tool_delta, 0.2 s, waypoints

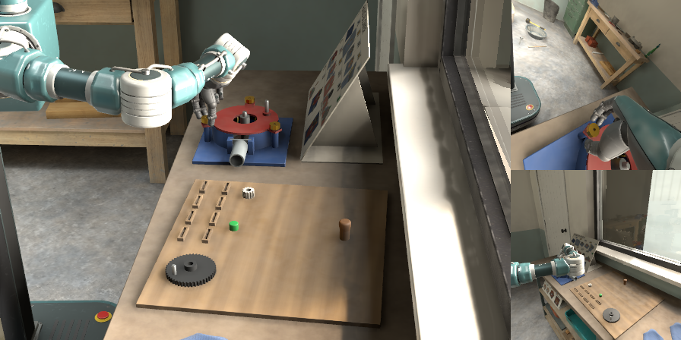R -141 831 1817, -2 100 2, -47 -2 88, 33, tips 15 23 125, 24 71 125, 7 71 125, -10 40 66, -21 39 59. Base. Camera 906, -1 47 88, 100 3 0

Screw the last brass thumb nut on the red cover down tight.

R499501501501501442501t499500500i500500500m500499500r500500500l500500500 B500500500
